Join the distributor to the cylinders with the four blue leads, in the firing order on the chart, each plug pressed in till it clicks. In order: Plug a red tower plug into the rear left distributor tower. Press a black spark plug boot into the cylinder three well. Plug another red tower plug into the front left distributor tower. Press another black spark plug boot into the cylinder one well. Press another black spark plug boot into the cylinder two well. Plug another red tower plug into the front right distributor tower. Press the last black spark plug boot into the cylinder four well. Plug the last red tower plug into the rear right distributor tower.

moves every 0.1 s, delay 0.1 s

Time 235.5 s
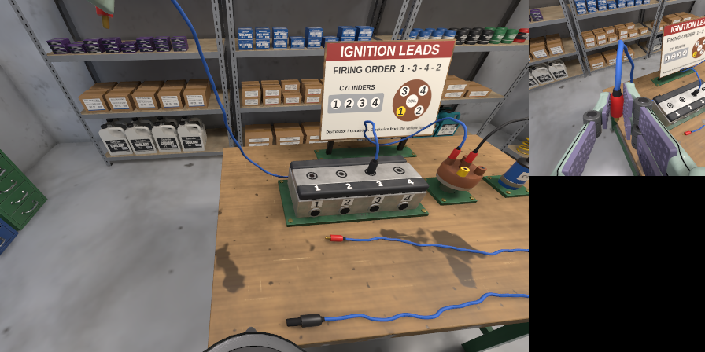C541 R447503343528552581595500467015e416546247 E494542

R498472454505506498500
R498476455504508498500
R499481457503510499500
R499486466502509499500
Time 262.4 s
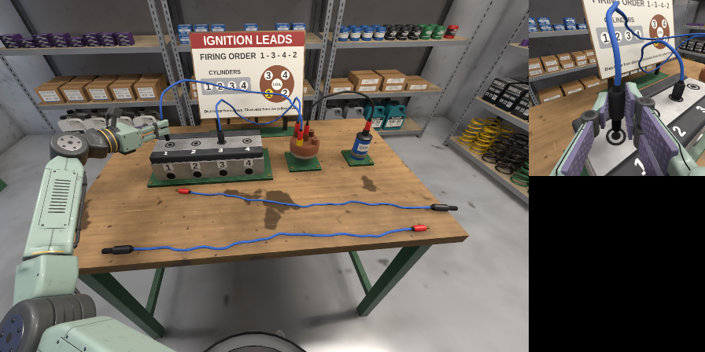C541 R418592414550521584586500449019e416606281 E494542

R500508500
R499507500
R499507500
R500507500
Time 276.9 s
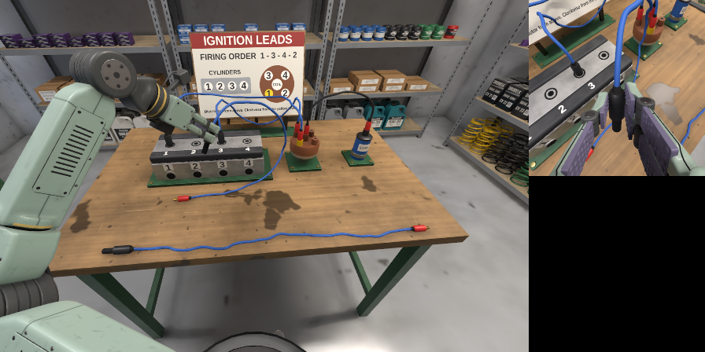C541 R462576381542570557581500441019e413585280 E494542

R473509519514481492500
R477508520514481493500
R481508521514481494500
R485507521514483496500e507531496
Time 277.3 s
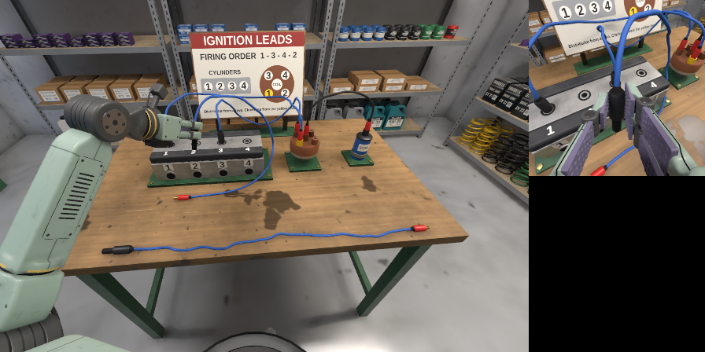C541 R451579390529551581594500466019e412600271 E494542

R487508522513483497500
R489509525513482498500
R490510529513482499500
R492511534512484499500
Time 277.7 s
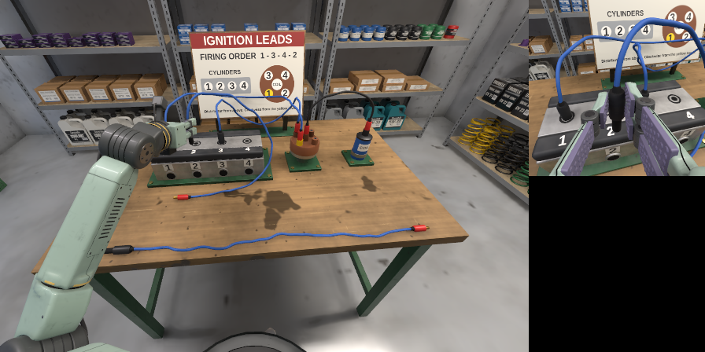C541 R444583400508533594600500492019e416612271 E494542

R493512537510486500500
R496512532506490500500
R499509523503495500500
R500504512
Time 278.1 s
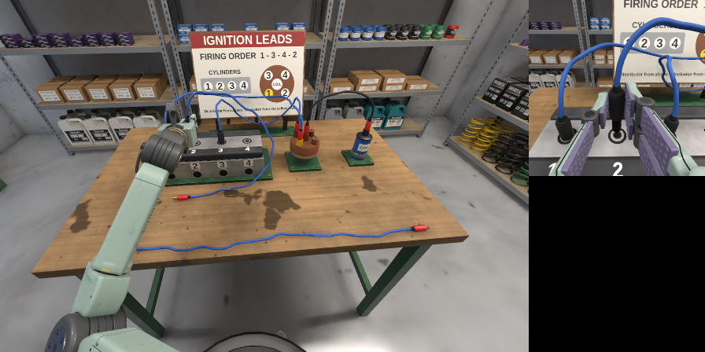C541 R442588414492521597600500509019e423622280 E494542

hold
hold
hold
hold
R501506500
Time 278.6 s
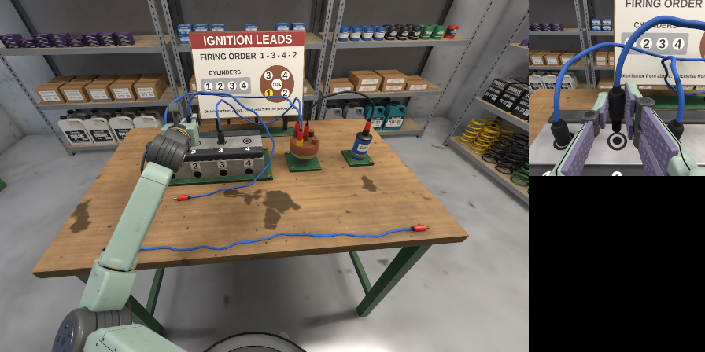C541 R441588416491521597600500509019e424623283 E494542

R501512500
R500513500
R500511499
R500509499
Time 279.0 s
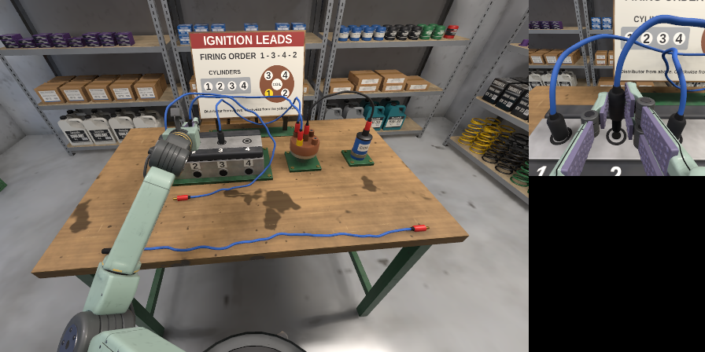C541 R442592416491521597600500509019e425626281 E494542

R500509500
R500508500
R500507500
hold
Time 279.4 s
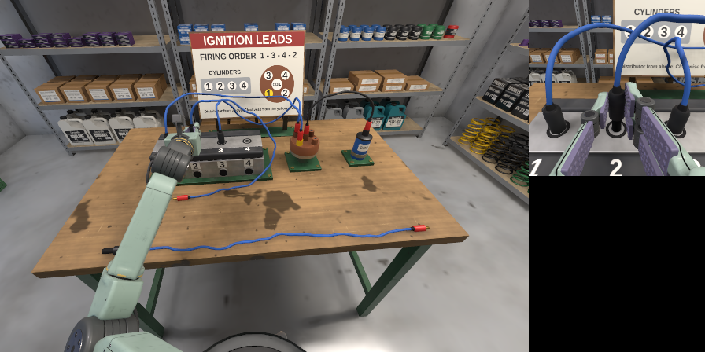C541 R442596416491521597600500509019e427629280 E494542

hold
R500500500
hold
R500501500
R500505500e500501498
R500510501e501503497
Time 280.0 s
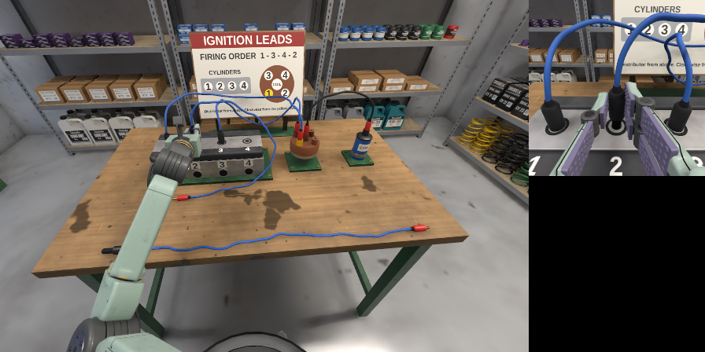C541 R442597416491521597600500509019e427629280 E494542

R500513501
R500516502498500499500
R500516502
R501519503
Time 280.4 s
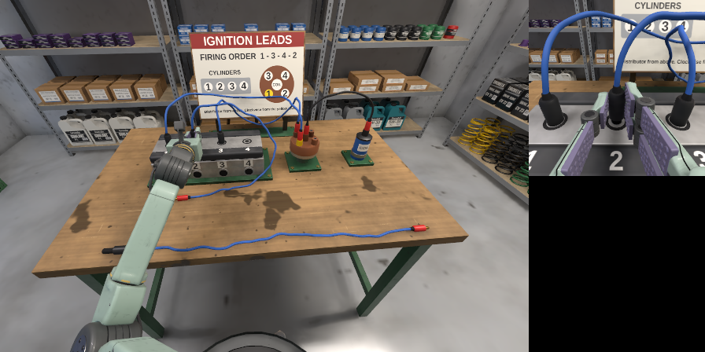C541 R442600416491520598600500509019e428631279 E494542

R501518503
hold
R500509503497500500500
hold
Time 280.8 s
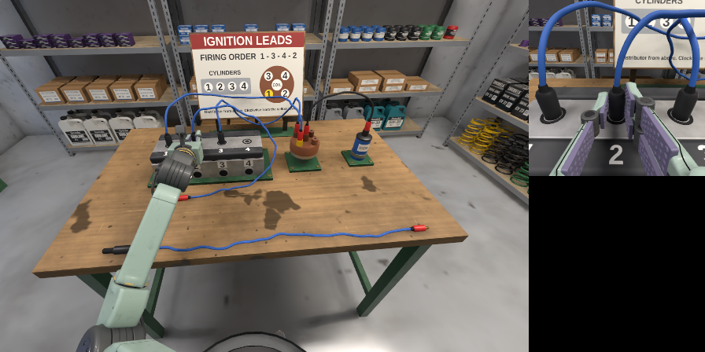C541 R442603416491520598600500509019e429633279 E494542

hold
R500505502499500500500
R500501501
R500499501
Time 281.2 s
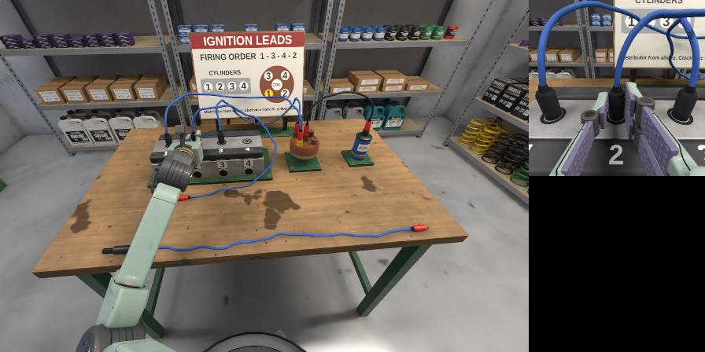C541 R442603416491520598600500509019e429633278 E494542

R500498501500500500500
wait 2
R500499501
R500500501501500500510
R500500501501500500509
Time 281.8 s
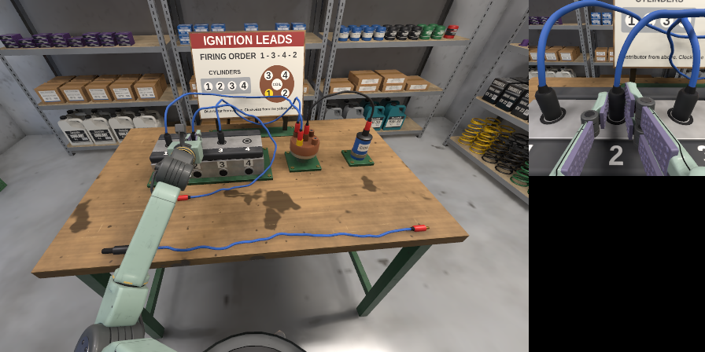C541 R442603416491521597600500509019e428633278 E494542

hold
R500500500500500500500
R501500498
R502497487
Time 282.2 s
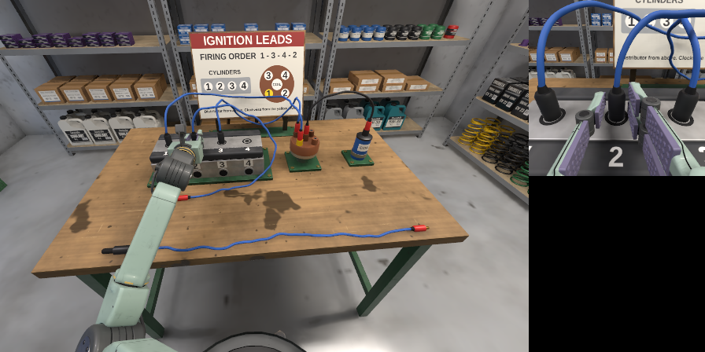C541 R442603416491520597600500509028e429633278 E494542

R502495476499500500511e495502482
R503494472497503500500
R505494475493506499500
R505496484490508499500
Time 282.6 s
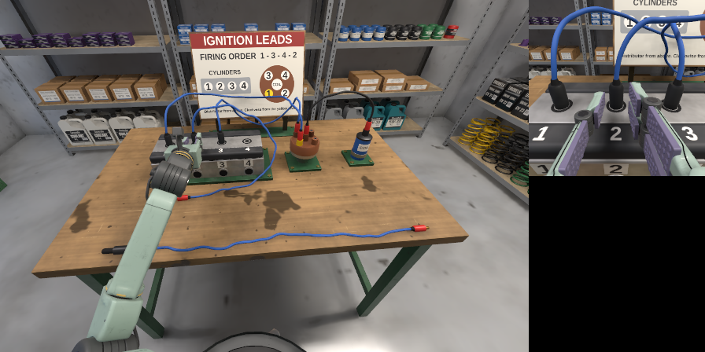C541 R443601407492522597600500508033e427633272 E494542

R504497490489510500500
R504499494489510501500
R503499494489510501500
R503499494490510501500
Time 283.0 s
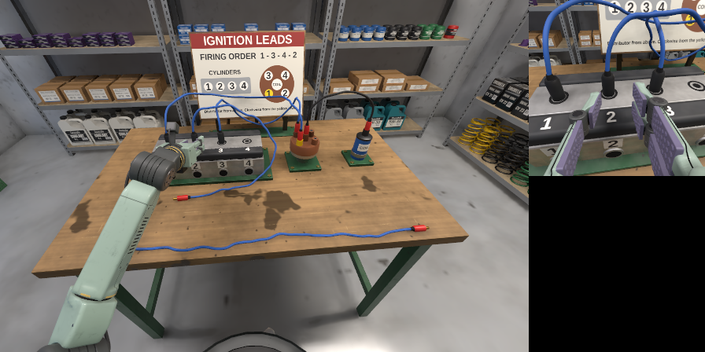C541 R445600402505536593600500495039e419622269 E494542

R502499493490509501500
R502499492489510501500
R502498491489511502500
R501499490489511503500
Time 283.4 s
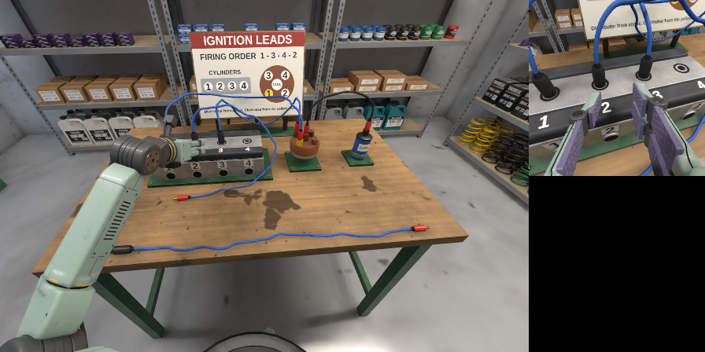C541 R446599399517551585598500480039e415611270 E494542

R501500488488512504500
R501500487487513505500
R500501486486515505500
R500503486486515506500
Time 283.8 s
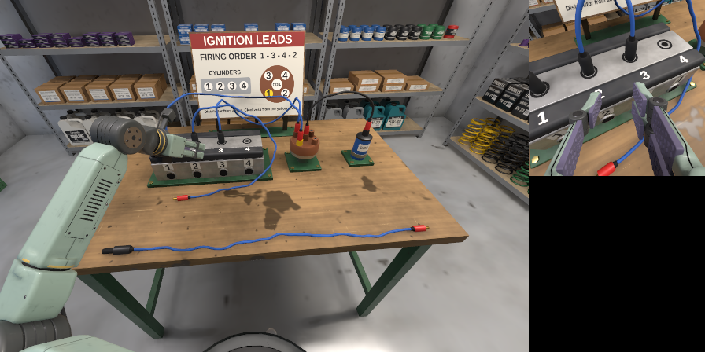C541 R446599394528566570593501463039e413601273 E494542

R499504487487514507500
R499505489488514508500
R498507490488514508500
R498508492488514509500
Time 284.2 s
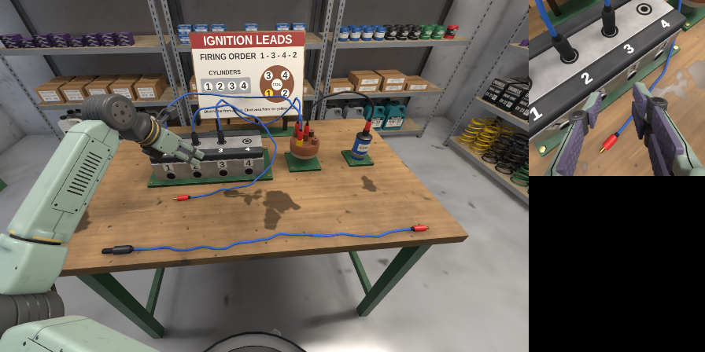C541 R446601388534581548582500443039e413591278 E494542

R498509493489514510500
R498509494490514510500
R497509495490513511500
R497508496491512511500
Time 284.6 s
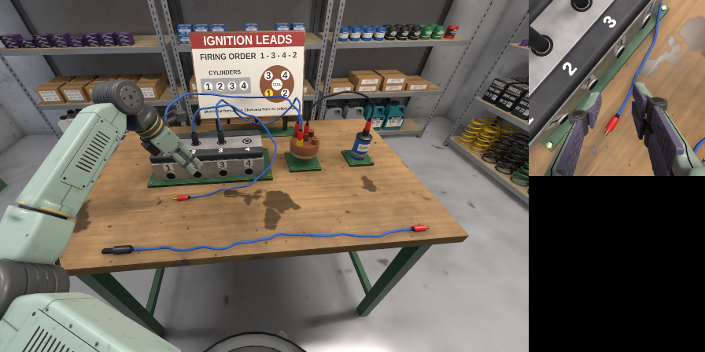C541 R445605385530592527568500426039e415583285 E494542

R497507497492512510500
R498506497493512510500
R498505498494511510500e507481511
R498503498495510510500e506476507
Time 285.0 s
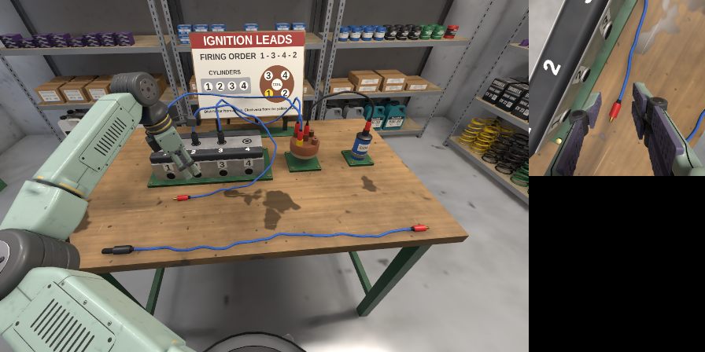C541 R444608383518598511553500415039e418577292 E494542

R498502498496510509500
R499502498496509509500e506480505
R498503498496509509500e506478503
R498501498497509509500
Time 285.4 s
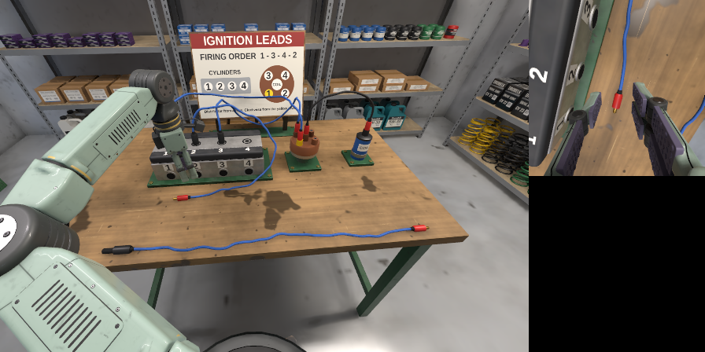C541 R443609382505600502539500408039e421568295 E494542

R499501499497509509500
R498502499497510510500
R498504498497511511500
R497508498498510510500
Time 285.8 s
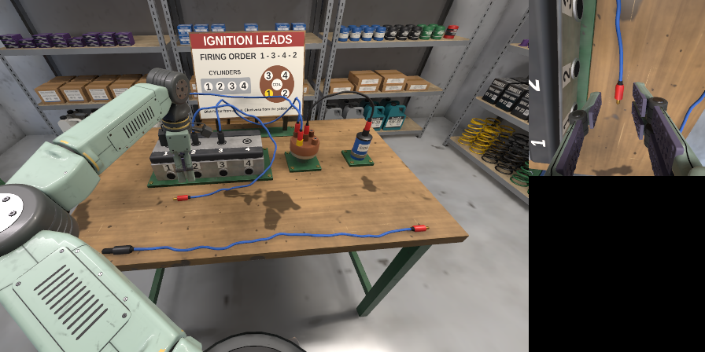C541 R442610381491600497526500403039e423563297 E494542

R497511498499508507500
R498508499
R499503500500501501500
hold
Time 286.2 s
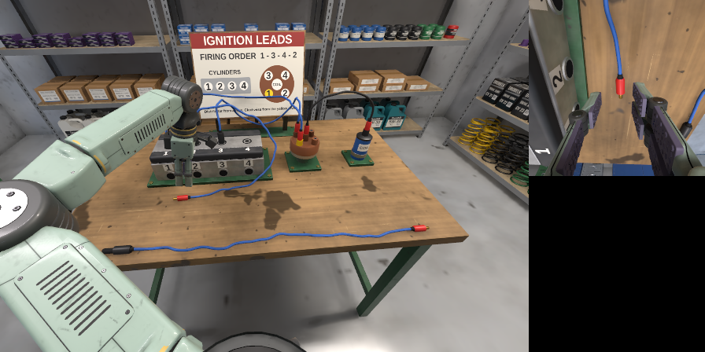C541 R441613381480598497514500401039e423562297 E494542

hold
R498511498500498500500
R496523496500497500500
R495528496500497500500
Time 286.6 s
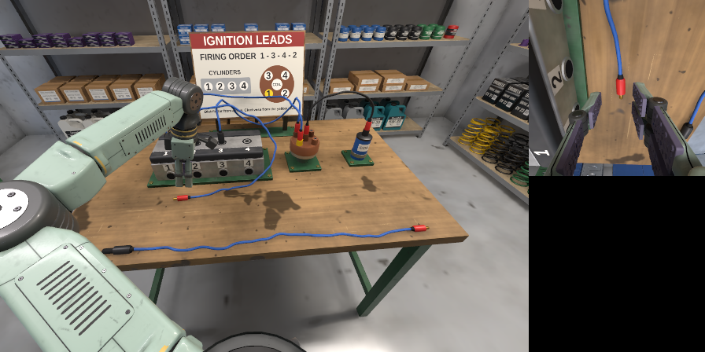C541 R441615380479598497515500401039e423563297 E494542

R495528496500497500500
R496522497
R496516499
R497513499
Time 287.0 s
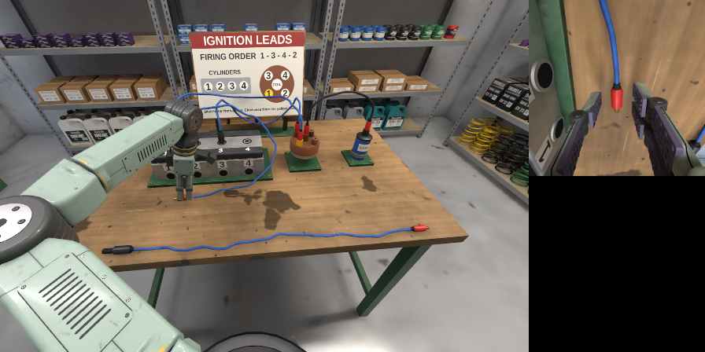C541 R439627379480598496519500402039e421568296 E494542

R498513499
hold
R499502500
hold
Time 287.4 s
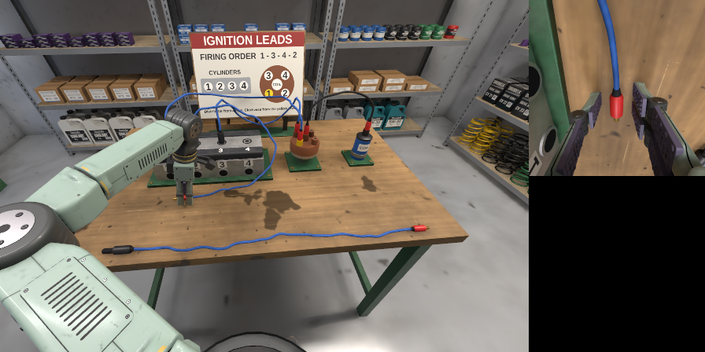C541 R438632378480598496519500402039e420570295 E494542

R500500500500500500461
hold
hold
hold
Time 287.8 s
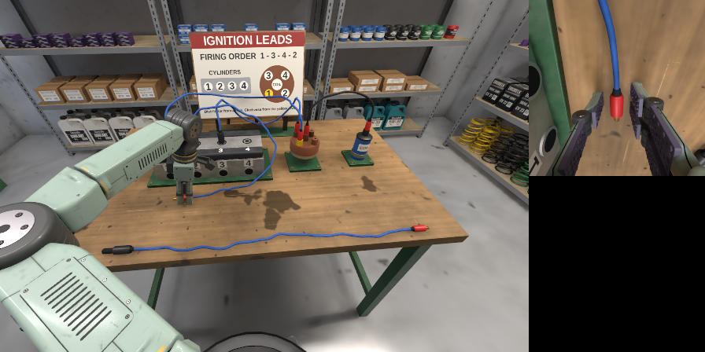C541 R438632379480598496519500402030e420570295 E494542

hold
hold
hold
hold
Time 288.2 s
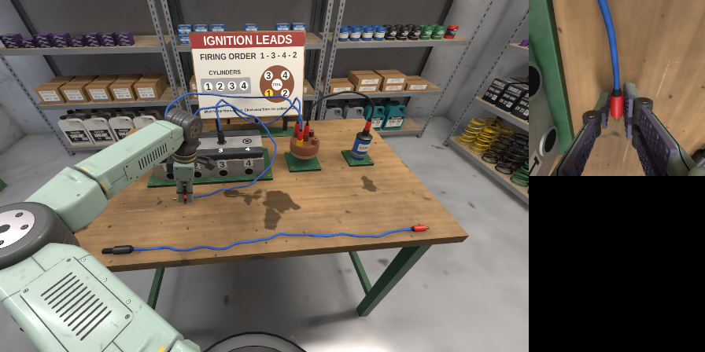C541 R438632379480598496519500402016e420570295 E494542

hold
hold
hold
hold
R500486500500499500500
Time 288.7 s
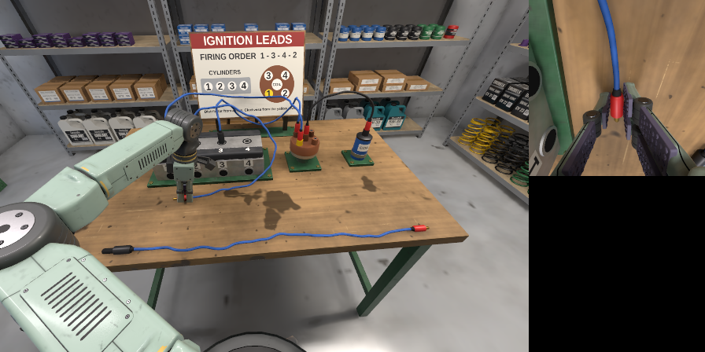C541 R438632379480598496519500402015e420570295 E494542

R501470501500498499500
R502456503501496497500
R504450504501493495500
R507446506502489493500
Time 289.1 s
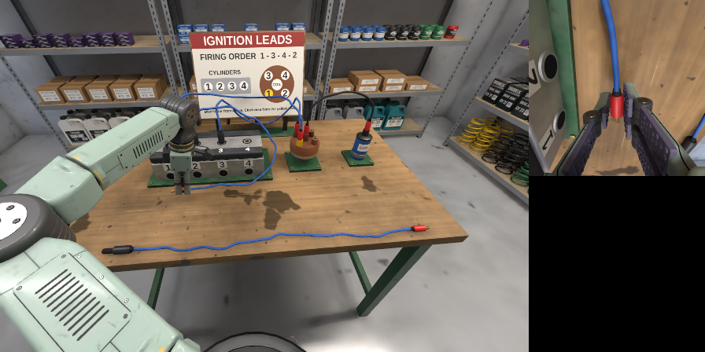C541 R438620379482598496522500402015e421565296 E494542

R509446507502487492500
R510447508503486491500
R512446509505485490500
R514446510506484489500
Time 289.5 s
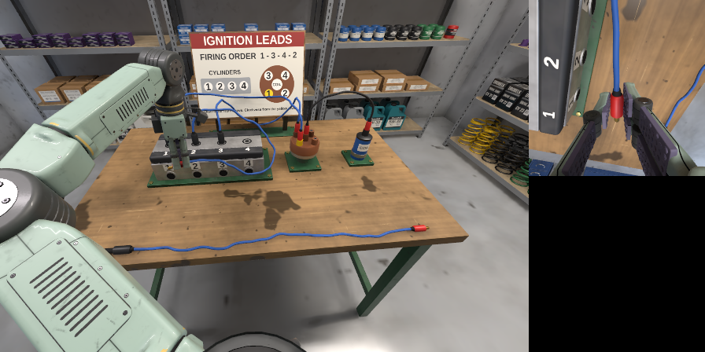C541 R442597382494600498539500408015e425556298 E494542

R516447510506484489500
R518449511507485489500
R519450511509486489500
R521450511510486489500
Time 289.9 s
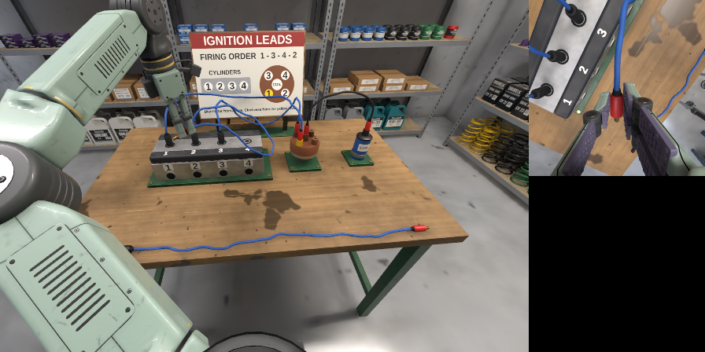C541 R449573386510599507560500420015e430548300 E494542

R524450512510487489500
R526452512511488489500
R528454512512488489500
R531455512513488490500
